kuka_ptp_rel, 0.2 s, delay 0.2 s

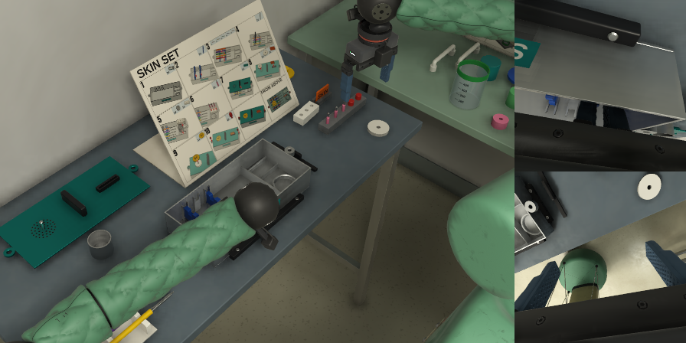R joints 101 65 -89 115 98 -97 51, 678 -355 239, 0 0 -100, 0 -100 0, 110. L joints 71 36 -85 126 -142 98 95, 682 56 33, 57 11 -82, -19 98 0, 9. Torso joints 643. Camera -65 519 1099, 56 -43 -71, -60 -80 1

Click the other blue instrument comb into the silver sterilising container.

R: PTP_REL {A1 -0.03, A2 -0.06, A3 -0.02, A4 -0.12, A5 0.00, A6 0.00, A7 -0.05}
L: PTP_REL {A1 -0.41, A2 -0.02, A3 -0.27, A4 -0.32, A5 -0.52, A6 -0.39, A7 -0.01}
L: GRIP(0.0)
